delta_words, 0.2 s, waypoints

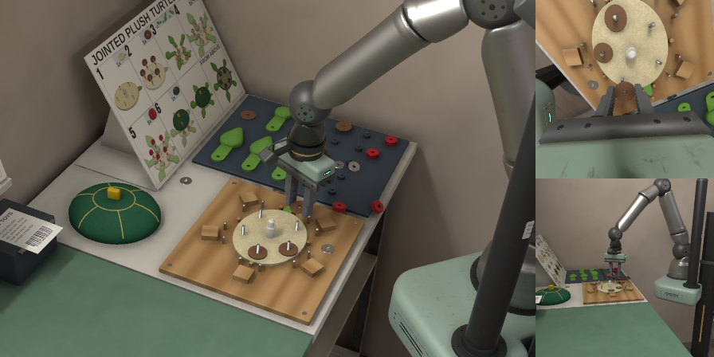R 125 1038 1283, 0 100 0, -69 0 73, 32. Base. Camera 1104, 4 61 79, 100 -6 0

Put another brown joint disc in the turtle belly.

R left 1 down 1 near 4 tipaway 0 close 32 B500500500
